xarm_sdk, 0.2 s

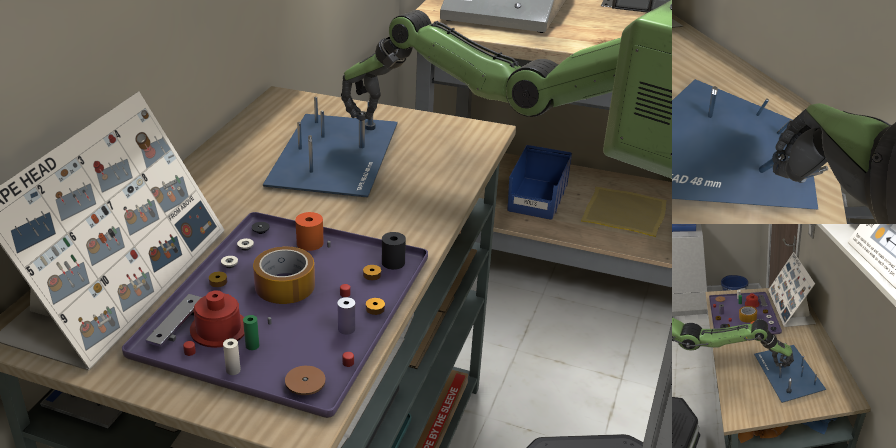R 736 -56 95, -1 0 -100, 97 23 -1, 16, tips 14 30 125, 23 60 125, 6 61 125, -10 43 56. Base. Camera -429 1234 918, 59 -61 -54, -73 -69 -2
arm.set_servo_cartesian([736.0, -55.9, 94.9, -179.6, 0.0, 103.0])
arm.set_gripper_position(141)
arm.move_thumb(14.2, 29.8, 124.7)
arm.move_index(23.1, 60.2, 124.9)
arm.move_middle(5.8, 61.2, 124.9)
arm.move_ring(-10.1, 42.9, 55.8)
base.move(0.0, 0.0, 0.0)

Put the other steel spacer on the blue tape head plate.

arm.set_servo_cartesian([736.0, -55.9, 90.0, -179.6, 0.1, 103.0])
arm.set_gripper_position(6)
arm.move_thumb(15.3, 45.0, 120.5)
arm.move_index(21.5, 50.8, 121.5)
arm.move_middle(5.5, 54.6, 122.0)
arm.move_ring(-10.1, 43.0, 55.9)
